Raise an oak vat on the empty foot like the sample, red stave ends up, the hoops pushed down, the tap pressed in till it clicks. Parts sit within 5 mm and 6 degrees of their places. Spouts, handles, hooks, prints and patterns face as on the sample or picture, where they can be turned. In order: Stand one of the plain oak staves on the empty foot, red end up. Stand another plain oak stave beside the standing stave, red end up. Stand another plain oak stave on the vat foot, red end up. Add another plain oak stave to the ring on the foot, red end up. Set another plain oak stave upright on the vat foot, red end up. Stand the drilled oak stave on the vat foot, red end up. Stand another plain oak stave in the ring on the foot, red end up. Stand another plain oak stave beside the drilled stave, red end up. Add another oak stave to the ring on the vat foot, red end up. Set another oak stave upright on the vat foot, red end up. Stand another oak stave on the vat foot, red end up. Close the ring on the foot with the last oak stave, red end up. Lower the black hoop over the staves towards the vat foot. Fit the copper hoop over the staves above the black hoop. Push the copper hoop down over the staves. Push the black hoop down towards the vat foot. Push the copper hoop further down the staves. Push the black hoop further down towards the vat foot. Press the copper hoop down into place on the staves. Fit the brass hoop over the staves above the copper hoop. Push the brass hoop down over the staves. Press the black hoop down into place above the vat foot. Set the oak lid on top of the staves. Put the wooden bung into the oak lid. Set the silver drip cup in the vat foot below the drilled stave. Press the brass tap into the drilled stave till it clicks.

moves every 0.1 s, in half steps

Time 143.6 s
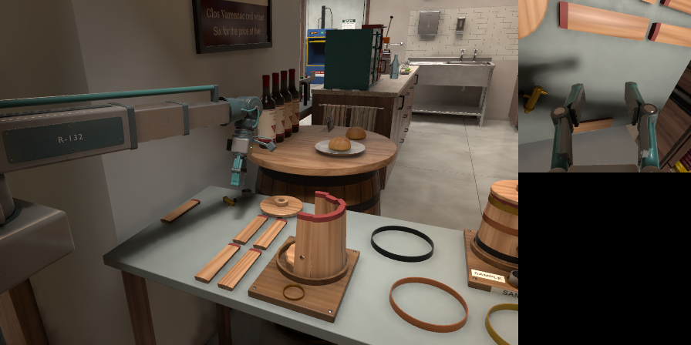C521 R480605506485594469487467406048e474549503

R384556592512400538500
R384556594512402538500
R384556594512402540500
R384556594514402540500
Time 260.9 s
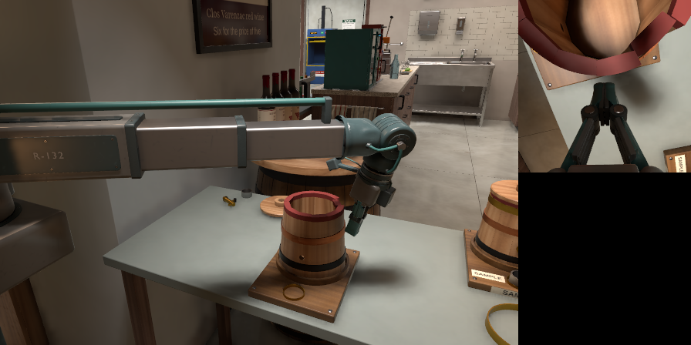C521 R552600425478596514555500583000e540544414

R520488576500406500500
R504494560500428500500
R496498546500448500500
R494500526
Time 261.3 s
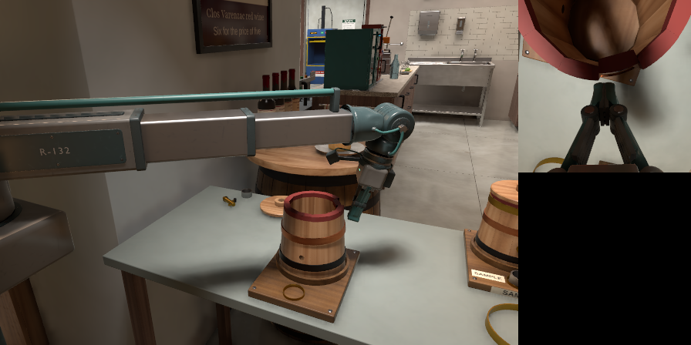C521 R554598436474597503511500599000e545543429

R496502512500486500500
hold
hold
R500500500
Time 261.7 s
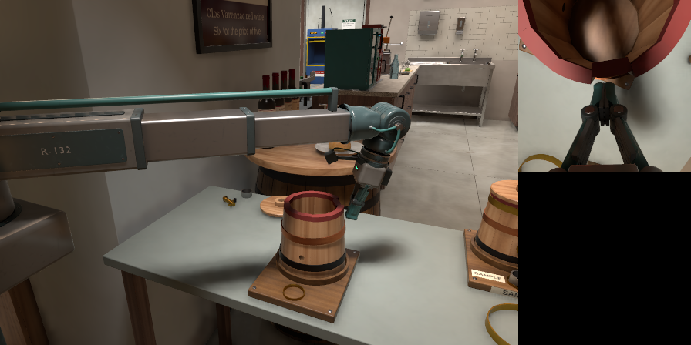C521 R554599438474597501505500600000e545543432

hold
R498500500
R496502500
R494506500
R496508500
R498512500
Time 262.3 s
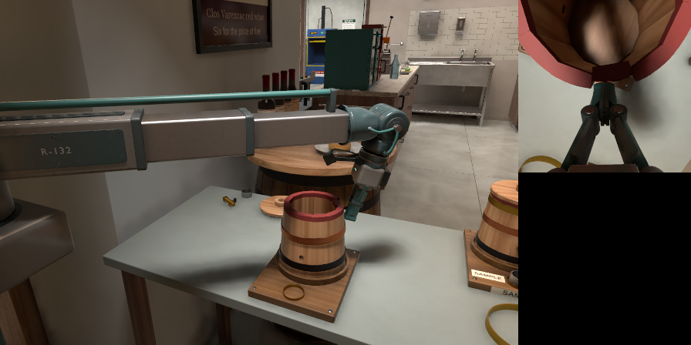C521 R553599438474597501505500600000e544544431

R500518500
R500522500
R502526500
R502526500
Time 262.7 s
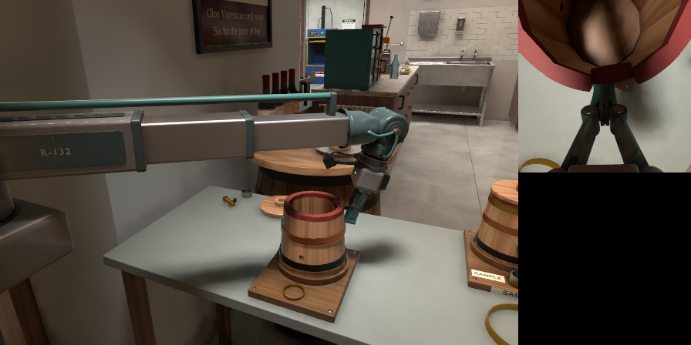C521 R553602438474596501505500600000e544546431

R502530500
R502524500
R500518500
hold
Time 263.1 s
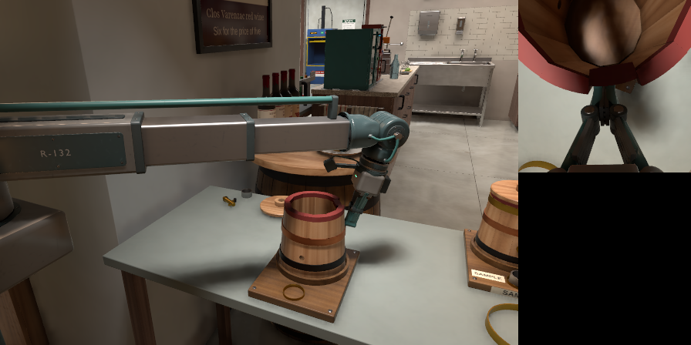C521 R554603438473596501505500600000e545548431

hold
R500502500
R504486500
R516454500500502496500
R524416500500502494524
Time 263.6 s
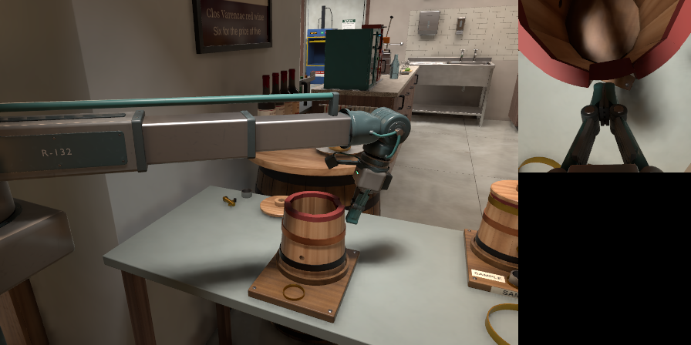C521 R555600438474597501506500600000e545546431

R522382500498504490500
R512360502498506488500
R502348504498508486500
R496344506498508484500
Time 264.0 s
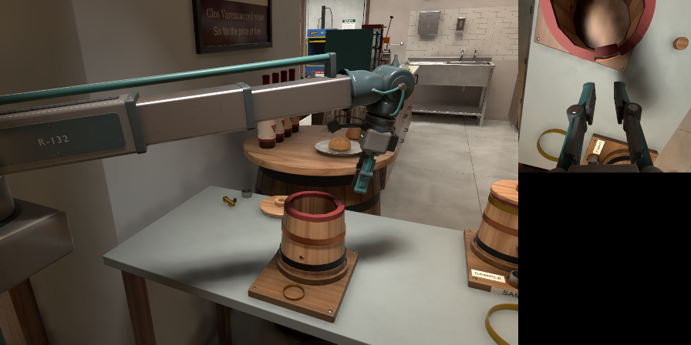C521 R557576438482598501509501600024e544526432

R494344506498510484500
R492348508498508482500
R478368520498510482500
R456396536498508484500
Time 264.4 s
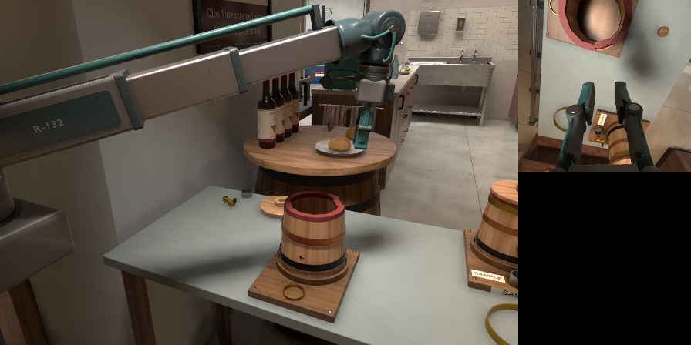C521 R555552440492600501515501599024e537503433

R430436558498508484500
R414470570498508486500
R432492556498506490500
R462498532
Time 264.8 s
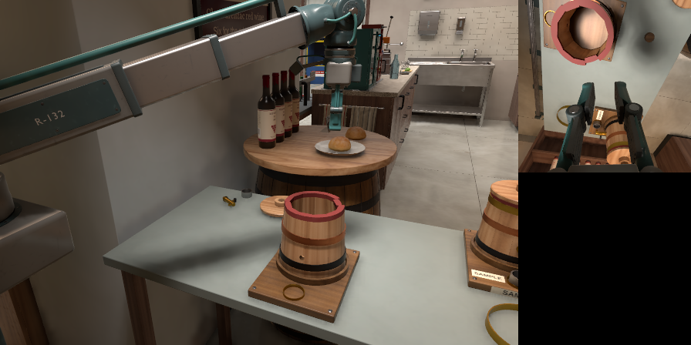C521 R543546450500600499519501598024e521496442

hold
hold
hold
hold
R498518494500496500476
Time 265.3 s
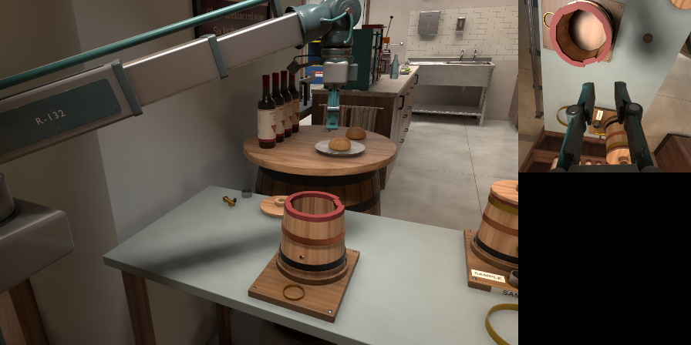C521 R542546451500600500519501598024e520496443

R496538488500492500500
R494576478500486500500
R492606470500480500500
R490634462502474500500
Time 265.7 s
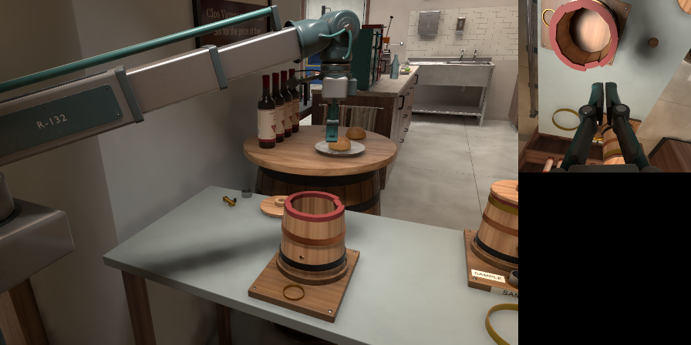C521 R541556448500600499512501599000e519505440

R488644460502472500500
R488642462500472498500
R490630466500478498500
R494606478500484498500
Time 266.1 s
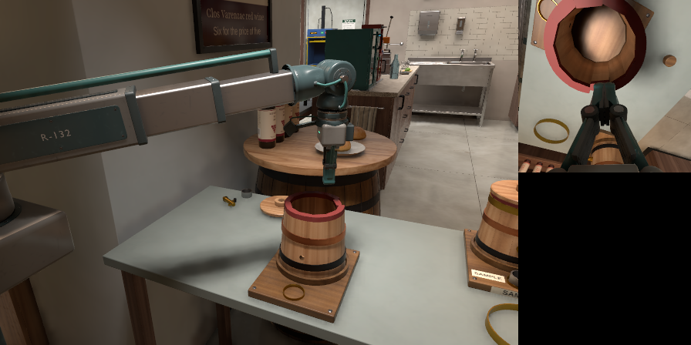C521 R540580442500600500497500600000e516526434

R500582488
R510550496500496500500
R518526498
R522506500
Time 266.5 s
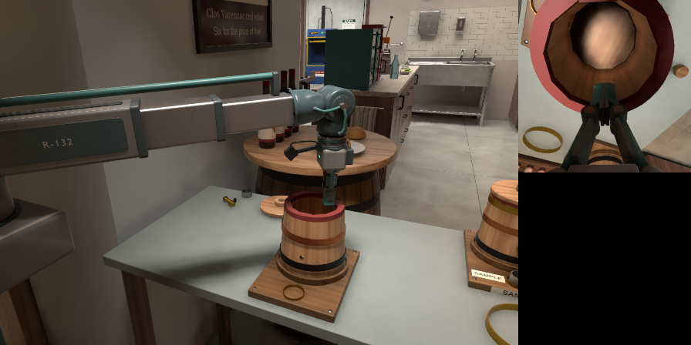C521 R541591440500600500493500600000e517535433

R518500500
R512500500
hold
hold
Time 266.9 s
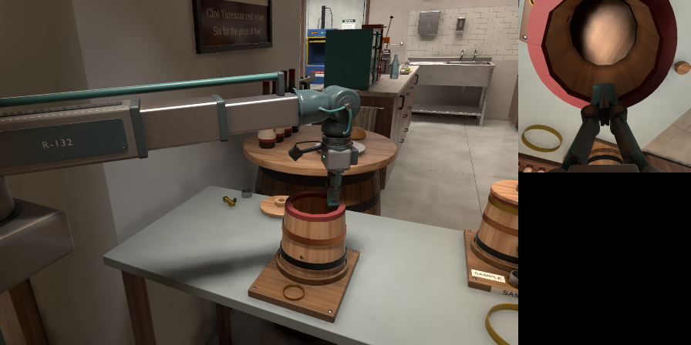C521 R543591440500600500493500600000e519535433

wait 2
R500500500
R498496500
R494488500
R478468498
R458454498
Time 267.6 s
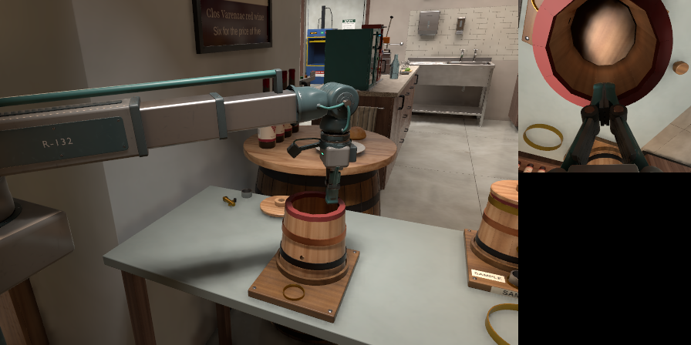C521 R541588440500600500493500600000e518533433

R422464496
R396488494
R400518494
R424534494
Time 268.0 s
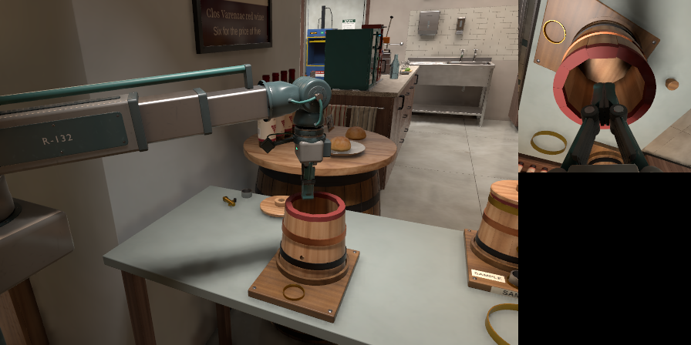C521 R526586439500600500493500600000e503530431

R454536496
R472530498
R480518500
R484508500
